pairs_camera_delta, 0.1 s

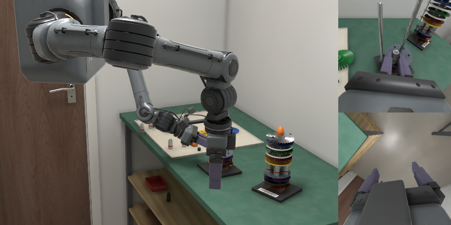R 120 160 1308, 0 94 33, -13 33 -94, 94. L 167 126 2014, 90 43 5, -10 33 -94, 19. Base. Camera 893, 0 -94 -33

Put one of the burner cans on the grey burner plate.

R: position x=+0 y=+0 z=+0 | L: position x=+0 y=+0 z=+0 grip=+15 | base forward=+0 left=+0 turn_left=+0.0
